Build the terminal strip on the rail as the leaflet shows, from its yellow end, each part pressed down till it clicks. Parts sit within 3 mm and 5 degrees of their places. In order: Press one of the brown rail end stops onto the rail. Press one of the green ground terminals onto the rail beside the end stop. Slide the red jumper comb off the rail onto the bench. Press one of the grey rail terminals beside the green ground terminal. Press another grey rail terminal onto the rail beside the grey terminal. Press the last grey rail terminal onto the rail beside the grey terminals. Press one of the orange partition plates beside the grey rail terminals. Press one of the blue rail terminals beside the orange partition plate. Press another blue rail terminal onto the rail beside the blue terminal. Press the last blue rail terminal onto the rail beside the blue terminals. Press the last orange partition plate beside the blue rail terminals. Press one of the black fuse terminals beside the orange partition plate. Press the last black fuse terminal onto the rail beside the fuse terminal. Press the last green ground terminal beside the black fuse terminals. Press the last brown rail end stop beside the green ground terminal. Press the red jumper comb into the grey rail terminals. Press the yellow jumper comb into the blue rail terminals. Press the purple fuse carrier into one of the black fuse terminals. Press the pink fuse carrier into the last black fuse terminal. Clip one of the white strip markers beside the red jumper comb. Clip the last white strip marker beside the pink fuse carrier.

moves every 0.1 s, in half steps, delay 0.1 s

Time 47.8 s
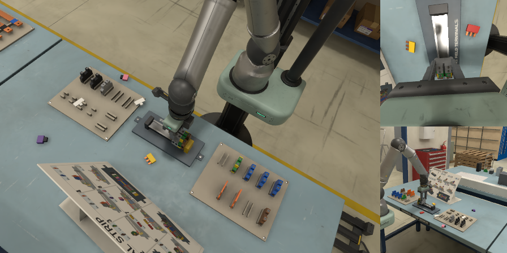C560 R510695355500600500552500586036e543572409

R503520499
R503518499
R503508499
R503498499
R503496499
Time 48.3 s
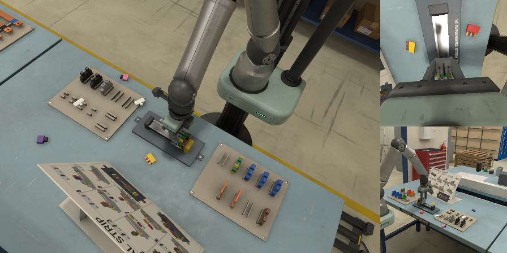C560 R510695355500600500552500586036e544572409

hold
hold
R500500500
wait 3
R500500500500500500514
hold
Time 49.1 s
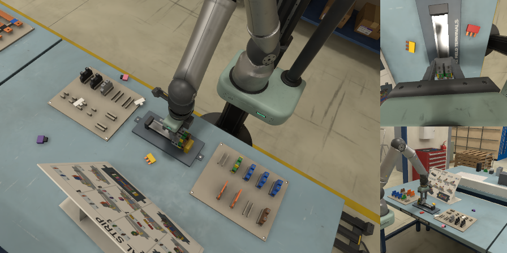C560 R510695355500600500552500586041e543572409

hold
hold
R500492500
R502472501
